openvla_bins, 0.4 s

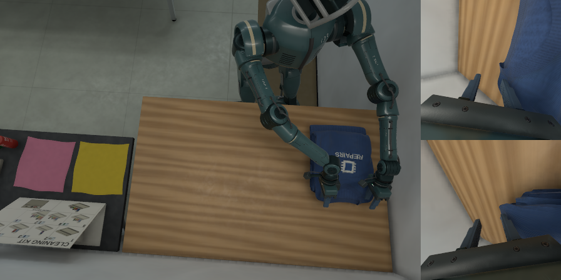R 504 265 1110, 13 80 59, 12 -60 79, 44. L 709 276 1118, 3 80 60, 8 -60 80, 44. Base. Camera 2018, -1 -22 -98

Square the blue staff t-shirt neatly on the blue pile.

129 103 95 150 124 129 101 126 105 93 150 127 128 103 128 128 128
